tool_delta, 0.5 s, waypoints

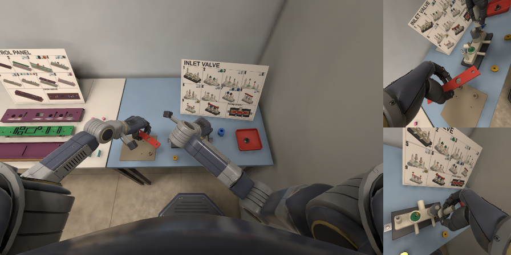R 26 664 327, -6 100 6, 68 0 74, 23, tips 16 27 124, 23 66 125, 6 64 125, -10 42 56, -22 41 51. L -216 675 321, 0 100 0, -56 0 -83, 22, tips 14 -26 124, 24 -63 125, 6 -63 125, -10 -43 56, -22 -42 51. Base. Head 0 62. Camera 817, 0 88 47, 100 0 0

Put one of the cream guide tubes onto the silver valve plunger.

R540486504503500460486t500514496i499494498m501494497r500500500l501499501 L501500499500500500485t502476492i498511496m499512495r500501500l500500500 B500500500 E499500
